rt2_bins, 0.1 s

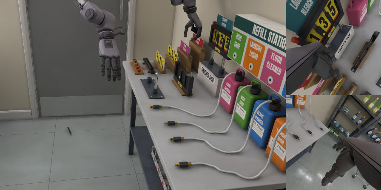R 616 91 984, 0 0 -100, 100 0 0, 96, tips 15 -12 123, 26 105 124, 5 106 125, -16 106 122, -40 102 103. L 277 621 1026, -22 -25 -94, -46 -82 33, 27, tips 15 -26 124, 22 -68 125, 5 -68 125, -11 -40 66, -27 -37 59. Base. Camera 1719 -194 1453, -83 32 -45, 33 94 6

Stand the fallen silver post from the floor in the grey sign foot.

0 128 128 128 128 128 128 0 128 128 128 128 128 128 128 128 128 128 128 128 128 128 128 112 123 121 121 133 130 183 128 128 128 128 128 128 128 128 128 128 128 128 128 128 128 128 128 128
